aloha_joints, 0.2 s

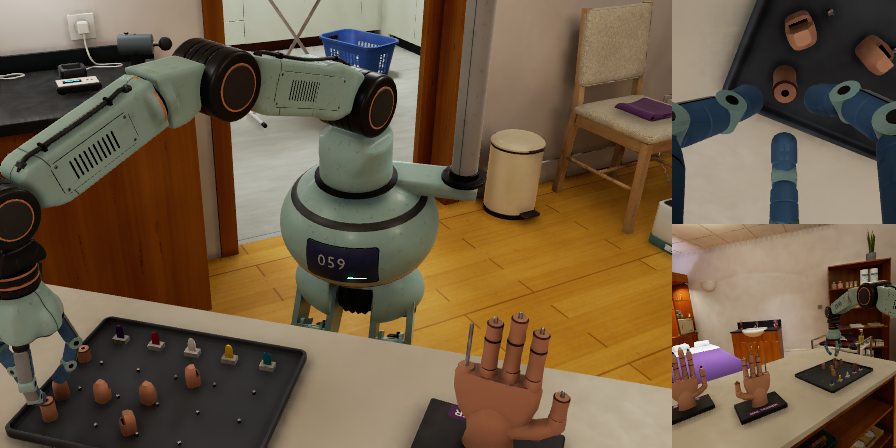R joints 23 58 43 3 72 -111, 618 -267 71, -1 1 -100, 5 100 1, 30, tips 0 -23 146, 20 11 147, -20 12 147. Torso joints 285. Base. Camera 1192 267 684, -85 -21 -48, -25 97 1
[0.403, 1.021, 0.752, 0.055, 1.260, -1.935, 0.21, 0.000, -0.023, 0.146, 0.020, 0.011, 0.147, -0.020, 0.012, 0.147, 0.285, 0.000, 0.000, 0.000]

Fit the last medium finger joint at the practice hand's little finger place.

[0.402, 1.030, 0.775, 0.055, 1.229, -1.936, 0.21, 0.000, -0.023, 0.146, 0.020, 0.011, 0.147, -0.020, 0.012, 0.147, 0.285, 0.000, 0.000, 0.000]
